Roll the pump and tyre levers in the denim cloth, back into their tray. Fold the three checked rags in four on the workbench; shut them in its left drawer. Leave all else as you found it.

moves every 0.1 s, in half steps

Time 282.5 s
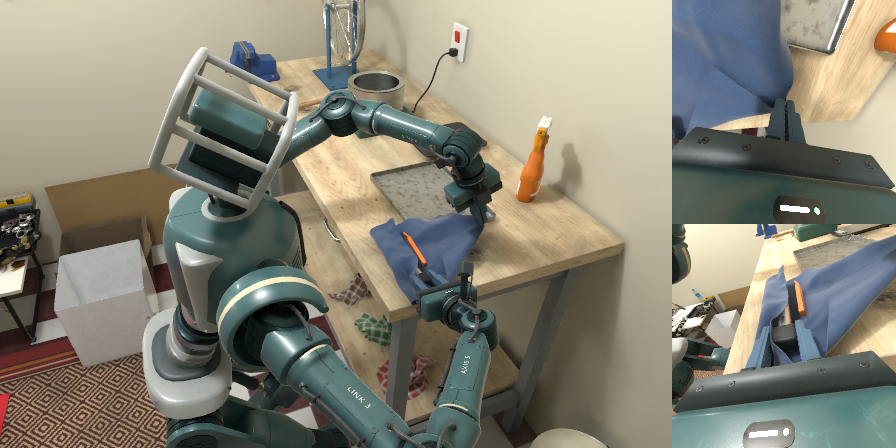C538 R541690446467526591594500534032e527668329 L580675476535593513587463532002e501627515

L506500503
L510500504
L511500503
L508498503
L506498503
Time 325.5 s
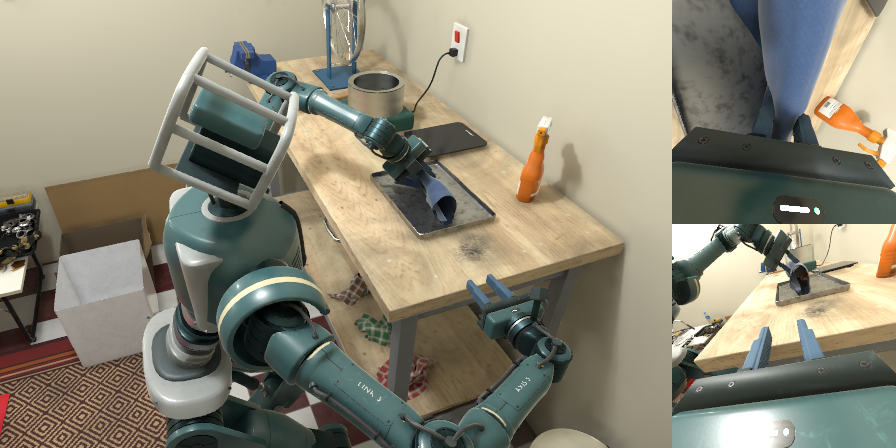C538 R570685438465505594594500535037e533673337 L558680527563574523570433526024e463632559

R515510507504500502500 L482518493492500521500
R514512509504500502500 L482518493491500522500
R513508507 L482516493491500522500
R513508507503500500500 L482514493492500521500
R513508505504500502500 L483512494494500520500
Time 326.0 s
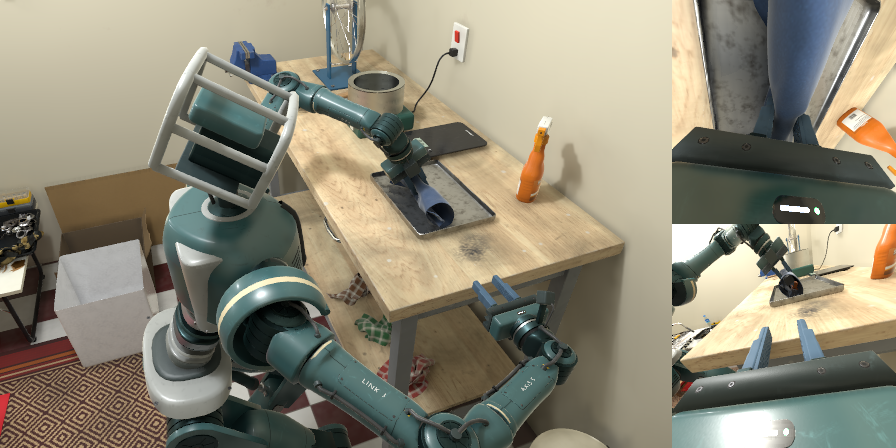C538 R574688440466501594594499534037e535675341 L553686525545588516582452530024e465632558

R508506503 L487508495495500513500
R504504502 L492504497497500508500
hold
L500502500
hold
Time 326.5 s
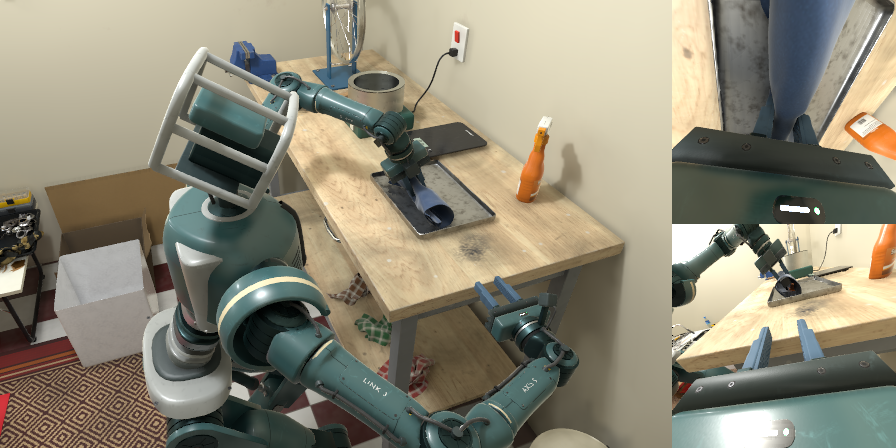C538 R575689440466500594594500534037e536676343 L551687524540590515585457531024e466632557

hold
hold
L497500500500500503500
L497500500497500506500
L496500501494500511500
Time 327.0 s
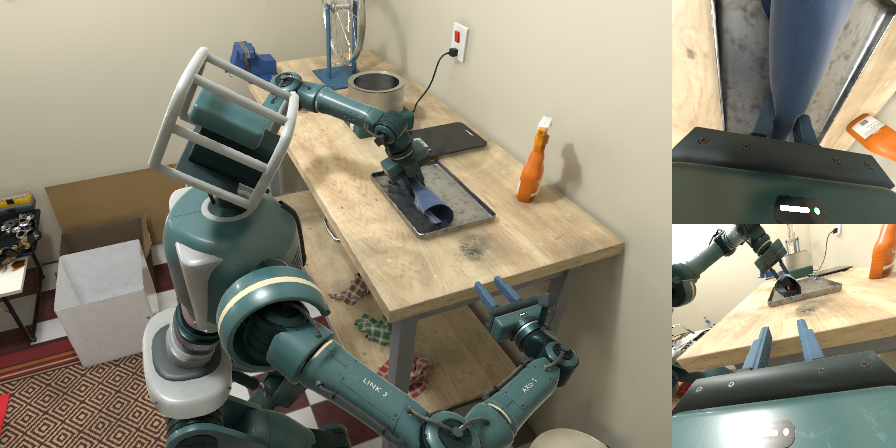C538 R575689440466500594594500534037e536676343 L551687524537592513586460532024e466632557

L493502501494500517500
L490502501494500520500
L489502503492500521500
L491502503491500522500
L494500503491500522500
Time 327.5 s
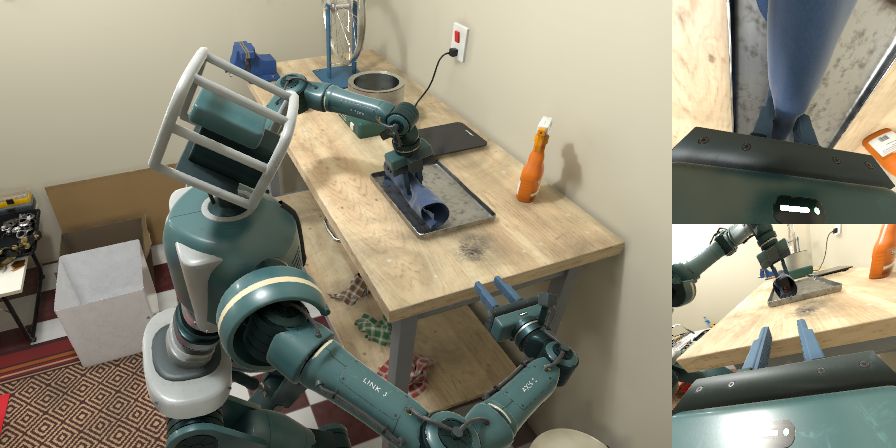C538 R575689440466500594594500534037e536676343 L548687525519598506592480534024e470632556

L496500501492500521500
L497502503492500521500
L500504503492500521500
L503504500492500521500
L504504502492500521500
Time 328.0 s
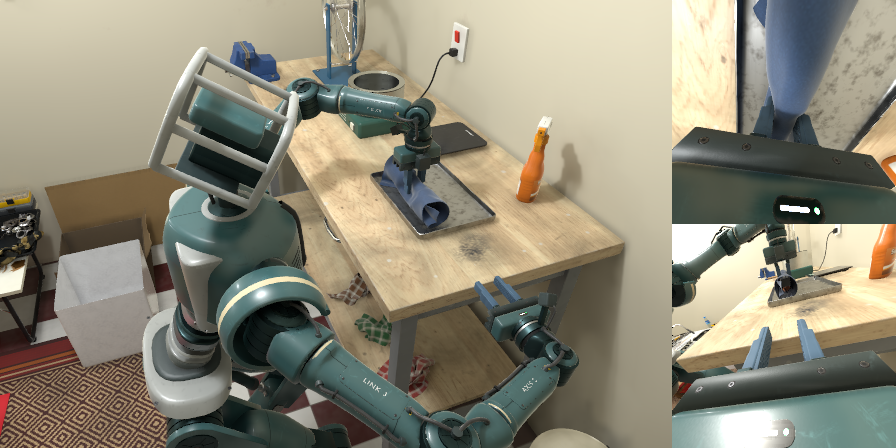C538 R575689440466500594594500534037e536676343 L548687525500600500594500534024e477634551

L504504502492500521500e532502475
L504504502492500521500
L504504502492500521500
L504506502491500522500
L504506502492500521500
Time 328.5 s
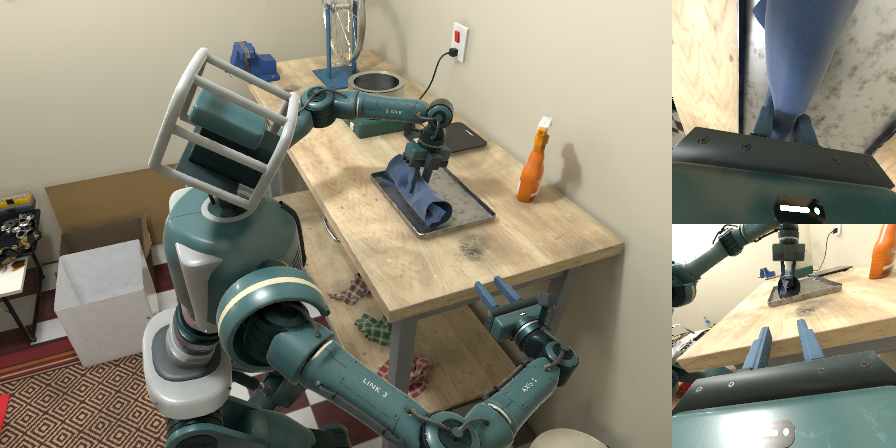C538 R575689440466500594594500534037e536677342 L549688526477597491591524533024e487636544

L504504502494500520500
L504504502495500518500
L503504503495500513500
L501502501497500508500
hold
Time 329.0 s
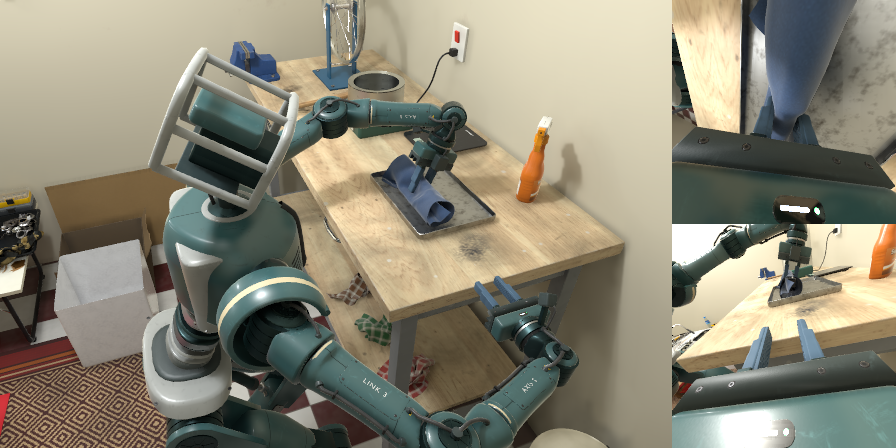C538 R575689440466500594594500534037e536677342 L550689526465593487587537532024e494640537

L500502500
hold
hold
L500502500500500500518
hold
hold
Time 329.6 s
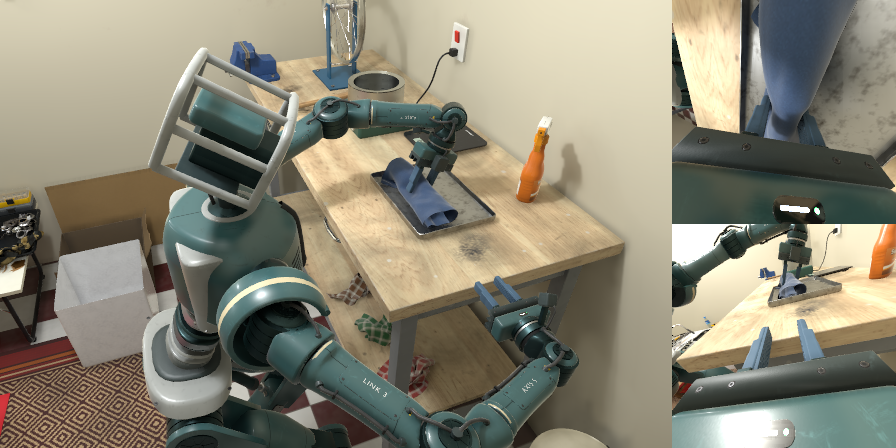C538 R575689440466500594594500534037e536677342 L550689526465593487587537532040e494640537

hold
hold
hold
hold
hold
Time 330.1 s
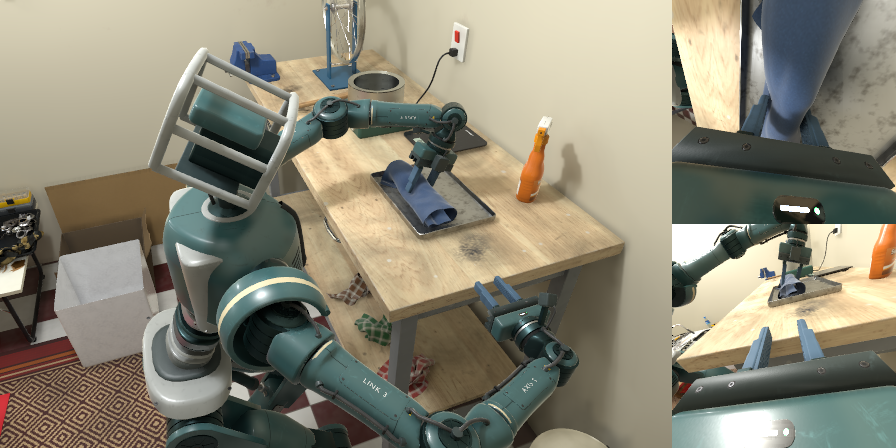C538 R575689440466500594594500534037e536677342 L550689526465593487587537532042e494640537

hold
L501500501501500499533
L501498501
L500496500500500497500
L500496500500500497500
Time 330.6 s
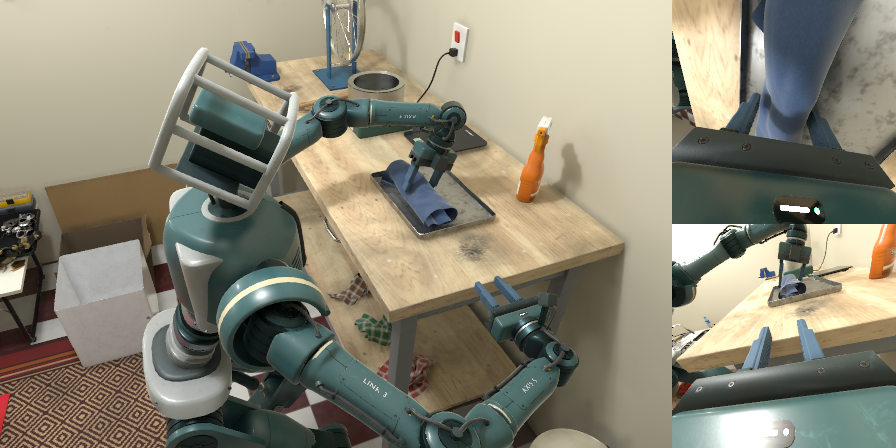C538 R575689440466500594594500534037e536677342 L550688526466593488588536532069e494640538

L503496500500500497500
L503496500502500496500
L503496500
L500496500
hold
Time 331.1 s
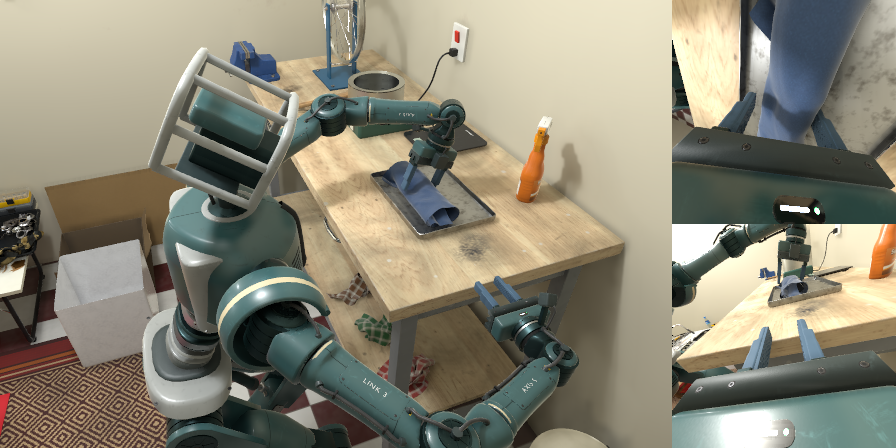C538 R575689440466500594594500534037e536677342 L551688526468594488588534533075e493639538

hold
hold
hold
L501496501501500499505
L503490500500500497500
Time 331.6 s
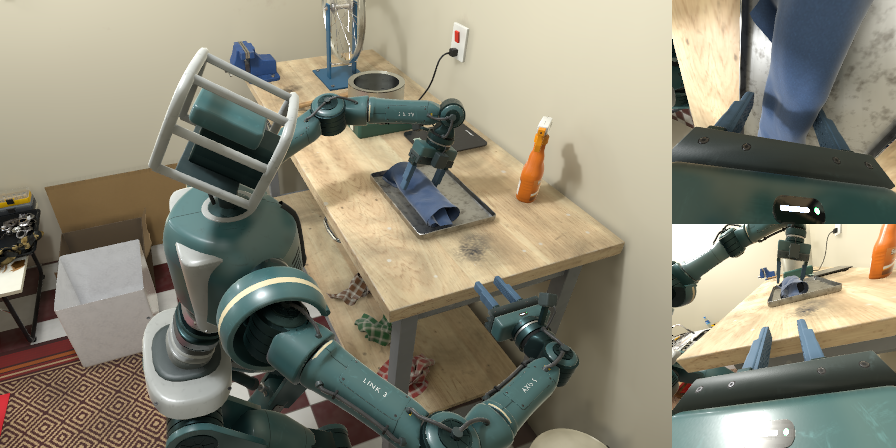C538 R575689440466500594594500534037e536677342 L551687526469594489588533533080e493639538

L504482502500500494500
L506474503503500492500
L508468503504500490500
L508466503504500490500
L503466503504500490500
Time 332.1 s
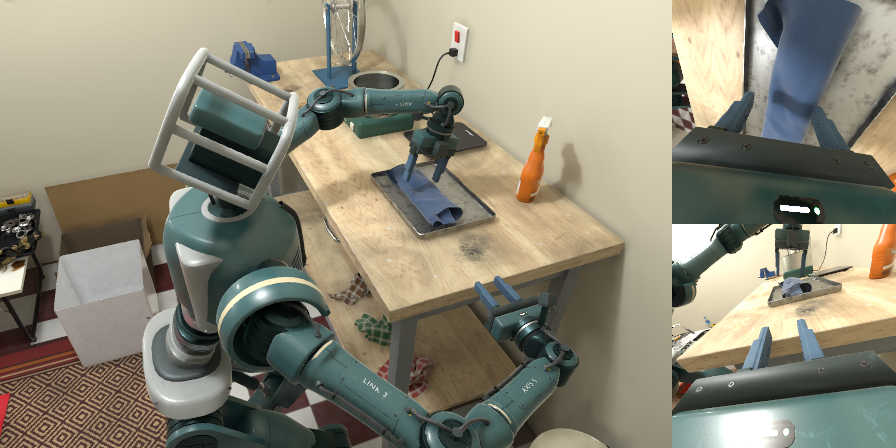C538 R575689440466500594594500534037e536677342 L553679527477597491591525533080e491635538

L497466503505500487500
L491468503507500482500
L486468503509500475500
L479468501511500471500
L473470498511500471500e433470540
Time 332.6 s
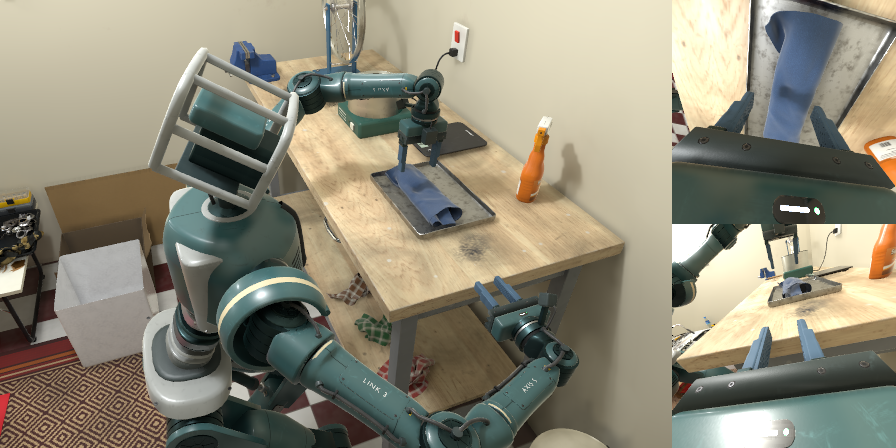C538 R575689440466500594594500534037e536677343 L549671528496600499594504534080e480628546

L472472499509500472500
L472474499509500475500
L482482498507500482500
L490488498503500489500
R501500501 L494494500502500496500
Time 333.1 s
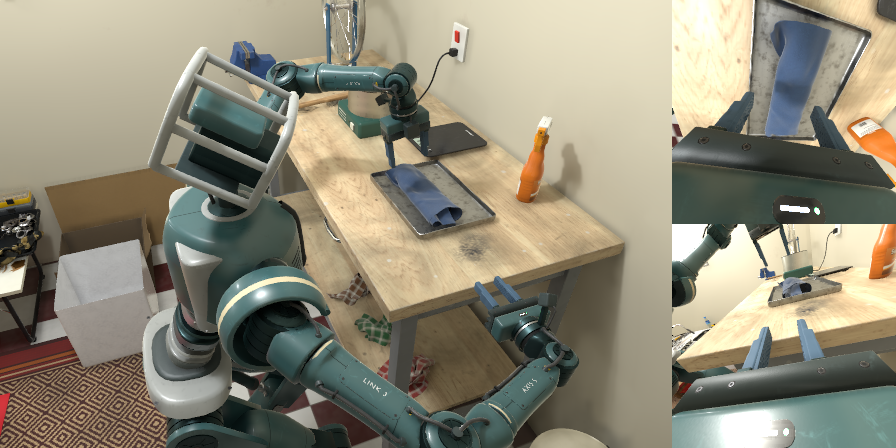C538 R575689440466500594594500534037e536676343 L544665527517598506592482534080e466624553

hold
hold
hold
R496498496496500498513 L494502500499500501470
R490494490492500497500 L487502501
R483488480483500494500 L473502504499498501500
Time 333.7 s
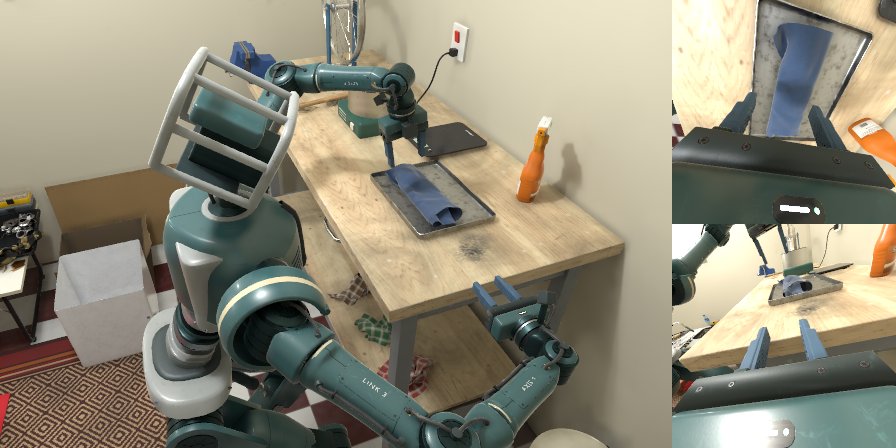C538 R574688440466503594594500534046e535675341 L542665527516598506592483534069e465624554

R477486473476500492500 L463502505500496503500
R474482467472500488500 L455502505498496504500
R471480464469500488500 L453502506498496504500
R471478464468500489500 L453504506498496504500
R470480463468500489500 L450504506
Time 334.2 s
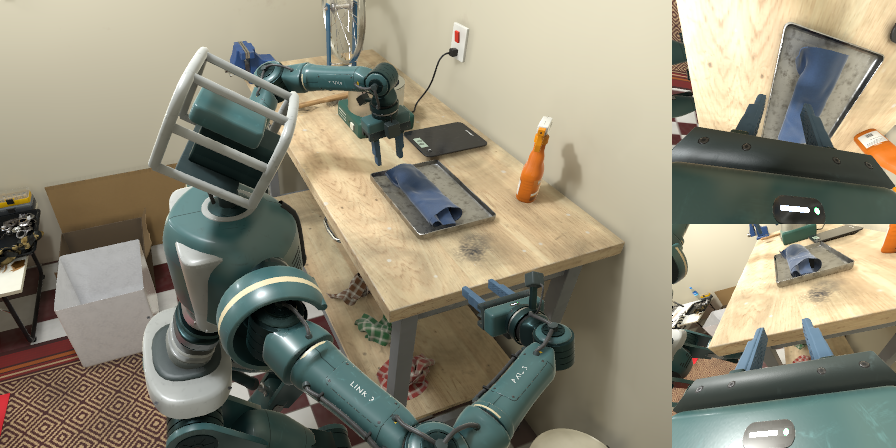C538 R568684432467528590594500534050e529665331 L531666529514599505592485537050e456626559

R471482461468500489500 L452504505497496503500e460504513
R471480461469498488500 L452504505498496504500
R471478461469498488500 L452504505498496504500
R470480460468500489500 L450504506498496504500
R471482458468500489500 L450502506498498504500
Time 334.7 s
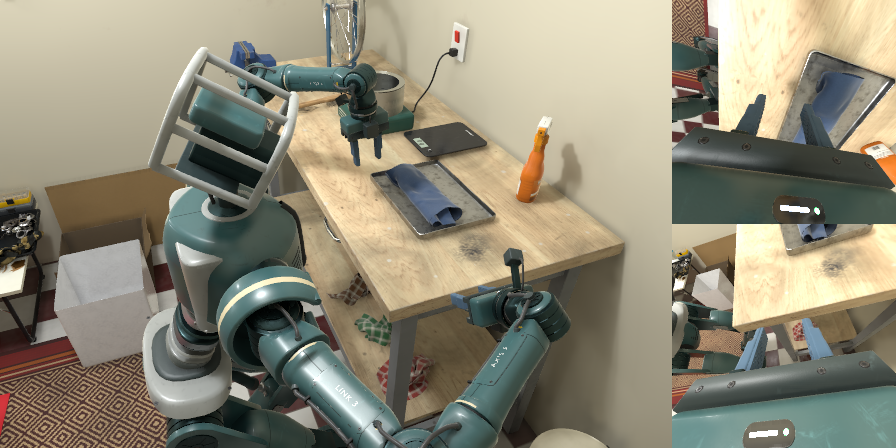C538 R559678420473560575594500534050e522658325 L516667530510599504590489541050e446629563

R470484457468500489500 L452502505498498504500
R470486457469502491500 L452504505497496506500
R468488456469506491500 L452504505498496504500
R468492453468506492500 L452504505498496504500
R468494453468506492500 L452504505498496504500
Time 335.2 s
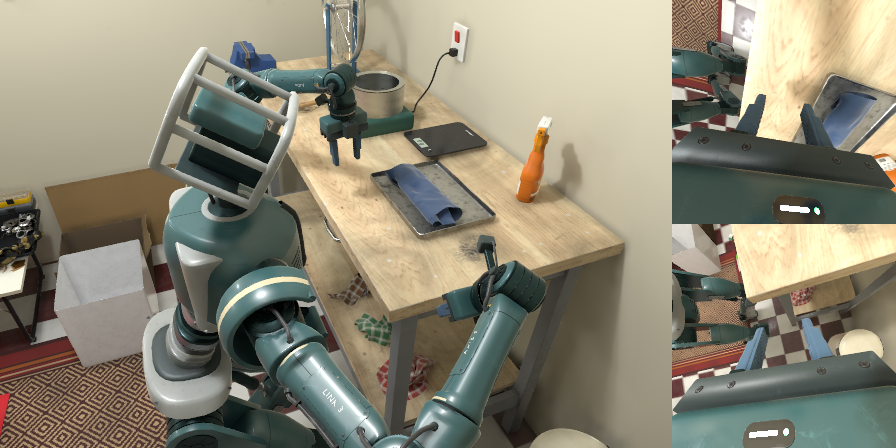C538 R551674409481580557595501531050e517655321 L504668532507600503590492544050e436634566

R468494453468506492500 L452504505498496504500
R468492453468506492500 L450502506498496504500
R467492451468506492500 L452502505498496504500
R467492451468506492500 L452504505498496504500
R467492451468506492500 L453504506498496504500
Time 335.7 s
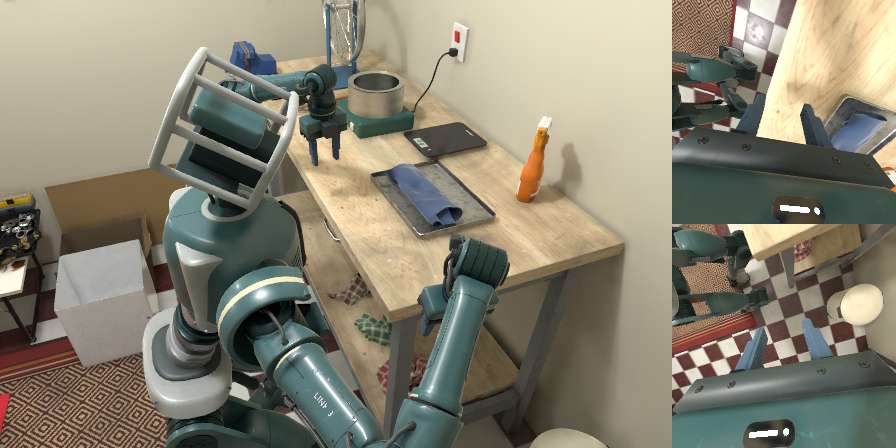C538 R542672394492596528597501524050e514653319 L489669533503600502588496548050e426641567

R467492451468506492500 L453504506498496504500
R470492454470506492500 L455504505498498504500
R473492460475506494500e492490497 L460502505498498504500
R481494471480504497500e486478494 L470502504
R489496483487502498500e487478495 L482502501499498501500
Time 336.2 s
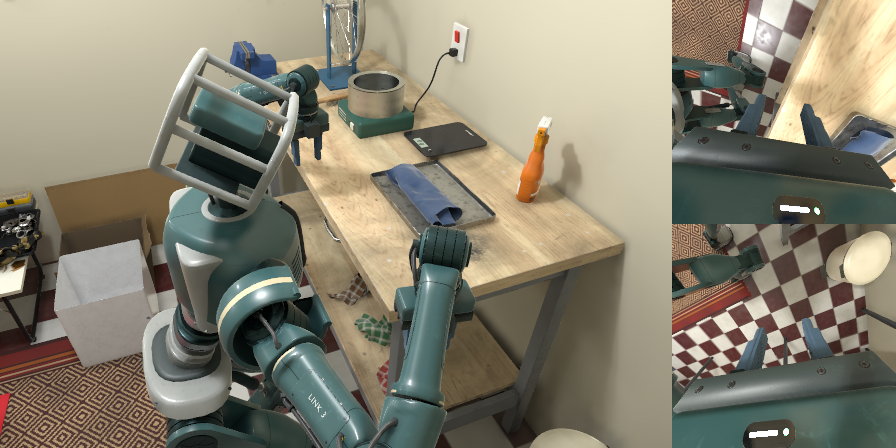C538 R534670382500600503598500518050e512650318 L478670535501600500587499550050e418648568

R495498491 L492500500
hold
hold
hold
hold
B499502500
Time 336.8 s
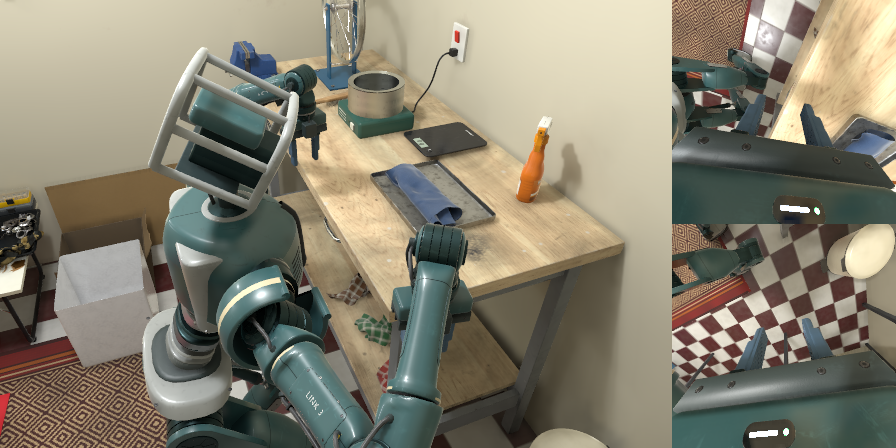C538 R533670381500600500598500517050e511649318 L477670535500600500586500550050e418648568

B499505500
B498509500
B497513500
B496516500
B495519500
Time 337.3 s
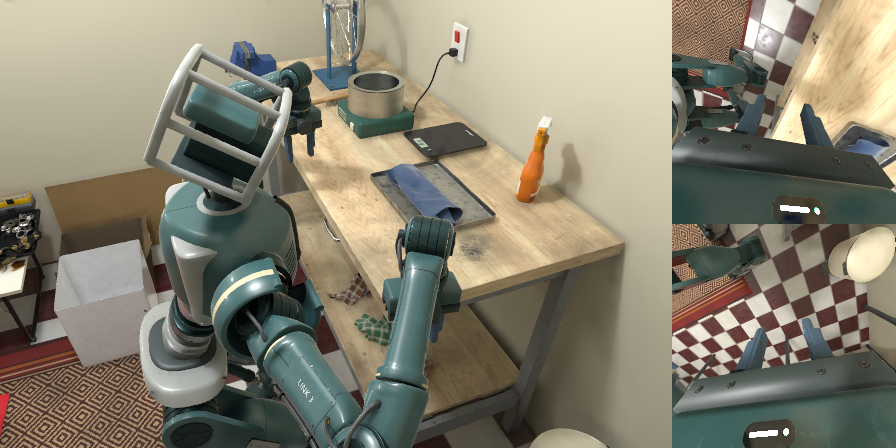C538 R529670387500600500598500517050e508649323 L473670540500600500586500550050e415648572

B495523500
B494526500
B494528500
B493530500
B492532500
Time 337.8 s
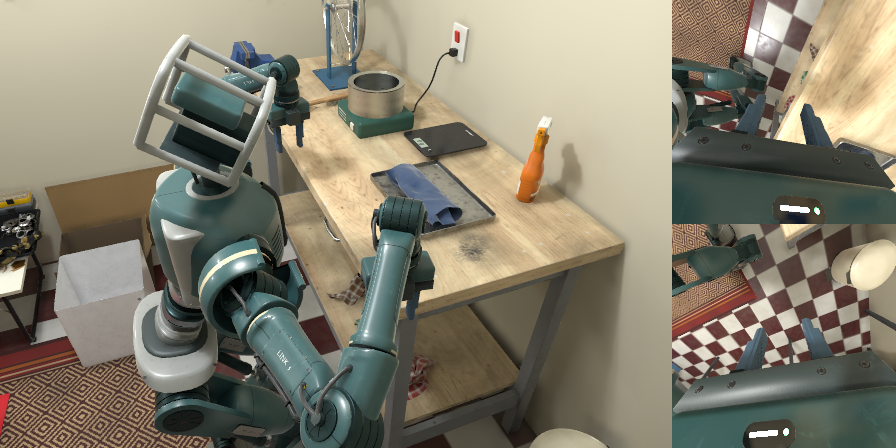C538 R521670400500600500598500517050e500649335 L465670553500600500586500550050e406648585

B492534500
B492536500
B491537500
B491537500
B491537500
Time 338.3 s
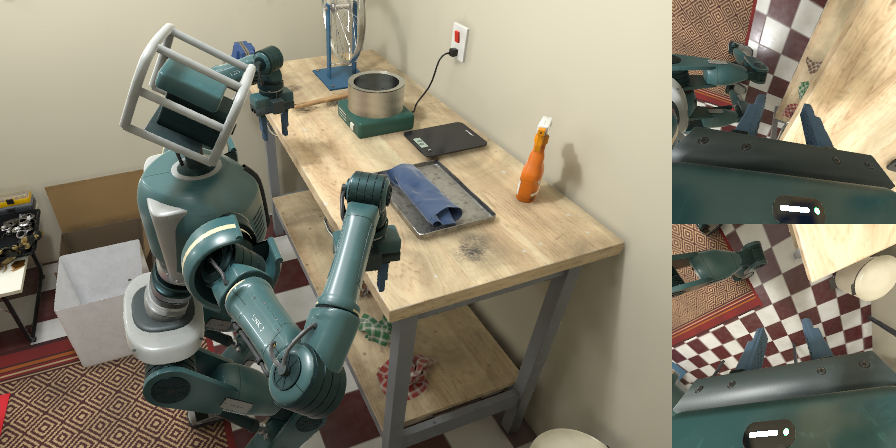C538 R509670417500600500598500517050e488649352 L453670571500600500586500550050e395648602

B491538500
B491538500
B492537500
B492536499
B492534499
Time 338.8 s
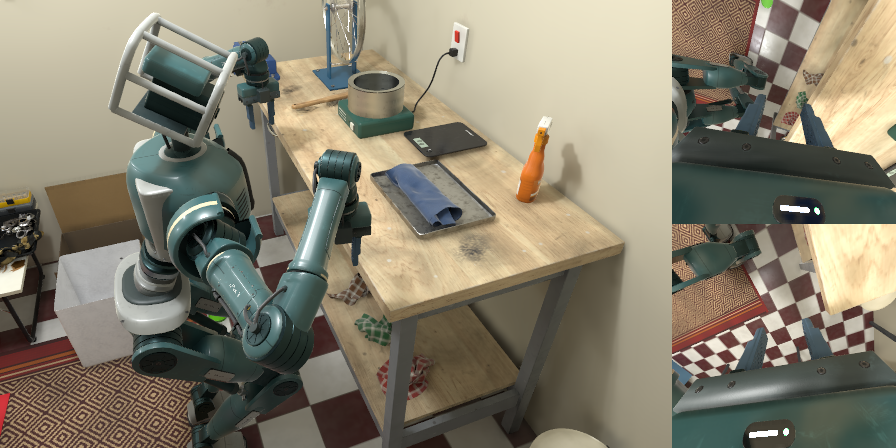C538 R499670433500600500598500517050e476649370 L443670587500600500586500550050e383648620

L500500500 B492532500
B493531500
B493529500
B494525500
B495522500
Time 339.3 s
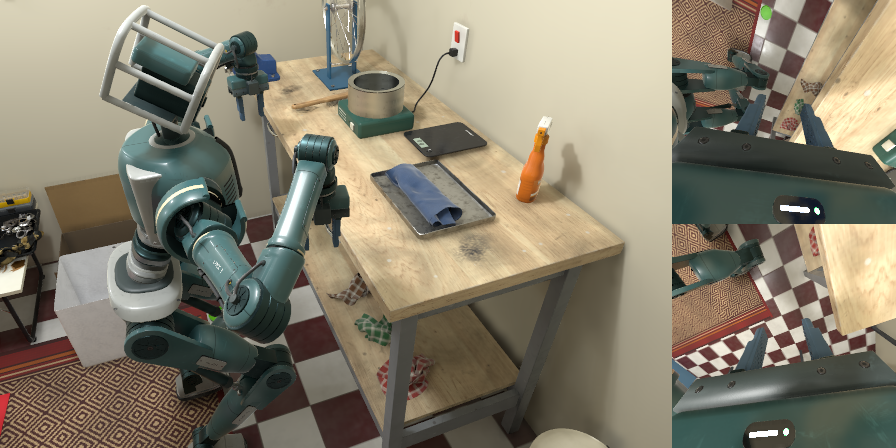C538 R489670448500600500598500517050e467649384 L432670602500600500586500550050e374648634

B495520500
B496517500
B497513500
B498509500
B499506500
